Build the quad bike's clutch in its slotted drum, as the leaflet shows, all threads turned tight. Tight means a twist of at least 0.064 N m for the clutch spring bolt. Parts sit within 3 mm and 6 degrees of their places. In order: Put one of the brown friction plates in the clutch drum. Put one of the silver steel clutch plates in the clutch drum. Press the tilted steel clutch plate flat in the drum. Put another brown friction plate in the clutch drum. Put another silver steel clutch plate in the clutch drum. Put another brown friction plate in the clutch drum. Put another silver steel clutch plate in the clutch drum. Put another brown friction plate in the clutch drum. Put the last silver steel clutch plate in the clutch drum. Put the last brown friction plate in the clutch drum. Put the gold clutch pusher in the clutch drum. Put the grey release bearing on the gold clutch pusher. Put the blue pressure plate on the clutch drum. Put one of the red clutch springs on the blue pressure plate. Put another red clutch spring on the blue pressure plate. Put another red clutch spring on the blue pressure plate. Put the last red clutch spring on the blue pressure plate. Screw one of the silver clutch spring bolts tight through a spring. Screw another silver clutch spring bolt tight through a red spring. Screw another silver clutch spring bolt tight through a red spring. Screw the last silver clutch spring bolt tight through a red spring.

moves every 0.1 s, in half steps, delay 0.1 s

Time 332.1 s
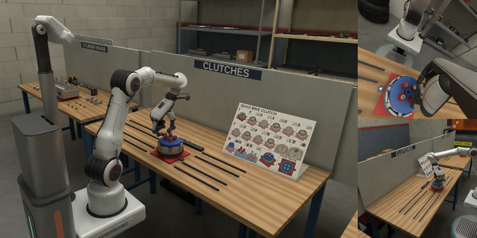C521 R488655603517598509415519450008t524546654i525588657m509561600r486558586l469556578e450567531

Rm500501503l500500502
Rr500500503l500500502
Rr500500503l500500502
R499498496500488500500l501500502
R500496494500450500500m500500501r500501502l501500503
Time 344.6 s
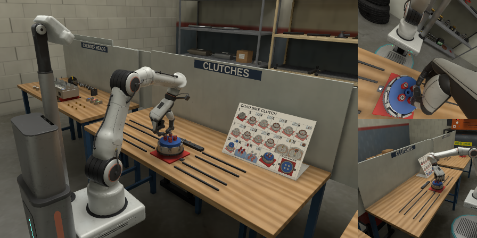C521 R487655603517598509415519450000t525552654i526581656m509562597r486558586l469557578e450567531

Rt500497500i499502500
Rt500496500i499503500
Rt500496500i499504500
Rm500500502r500500502l501500502
Rt500498501i500503500m500499504r500500503
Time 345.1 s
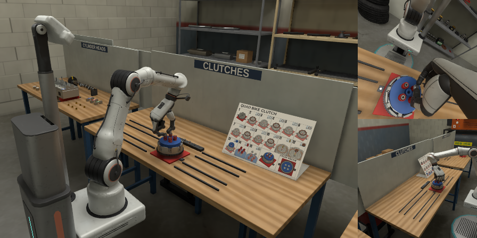C521 R488656603516598509415519450004t524548653i525585656m509562597r486558587l469556579e450567531

Rm500499505l500500502
Rm499499504r500500503l500500502
Rm499500503r500500503l500500502
Rm500501503l501500502
Rm500501502r500499502l501500502
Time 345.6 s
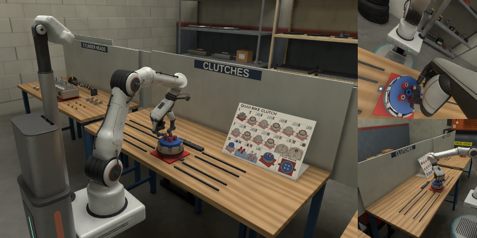C521 R488656603516598509415519450007t524546654i525588657m509561603r486558591l469556582e450567531

Rr500499502
R500498497500484500500i500499500l500499502
R499496496500446500500l500499501
R500494494501412501500
R500496494500398500500
